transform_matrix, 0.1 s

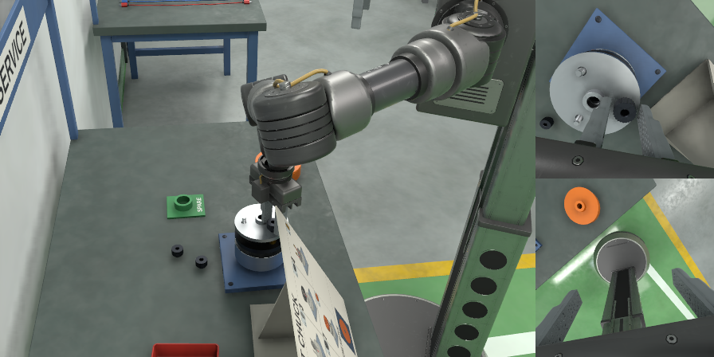R 300 -101 410, 0 0 -100, 0 -100 0, 110. L 361 371 142, 0 0 -100, -79 62 0, 33. Base. Camera 130 1256 957, 21 -76 -61, -96 -29 3
right matrix: 1.000 0.000 0.000 0.300 0.000 -1.000 0.000 -0.101 0.000 0.000 -1.000 0.410; gripper: 0.110
left matrix: -0.616 -0.787 0.003 0.361 -0.787 0.616 0.002 0.371 -0.004 -0.001 -1.000 0.142; gripper: 0.033
base: 0.000 0.000 0.000

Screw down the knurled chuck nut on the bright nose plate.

right matrix: 1.000 0.000 -0.001 0.300 0.000 -1.000 0.000 -0.101 -0.001 0.000 -1.000 0.410
left matrix: -0.181 -0.983 0.001 0.362 -0.983 0.181 0.004 0.371 -0.004 0.000 -1.000 0.142; gripper: 0.039
